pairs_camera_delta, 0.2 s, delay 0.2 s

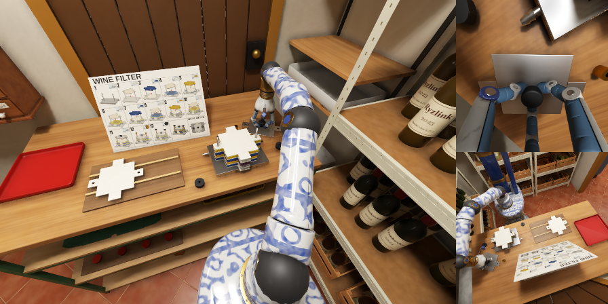R 162 -133 883, 0 68 74, -74 -49 45, 22, tips 0 -19 145, 16 9 145, -17 10 145. Base. Camera 593, 0 -67 -74

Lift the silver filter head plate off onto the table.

position x=+0 y=+3 z=+2 rotation rx=+0.2 ry=-0.1 rz=+0.0 grip=+7 thumb thumb_x=+0 thumb_y=-5 thumb_z=+0 index index_x=+3 index_y=+2 index_z=+0 middle middle_x=-4 middle_y=+2 middle_z=+0
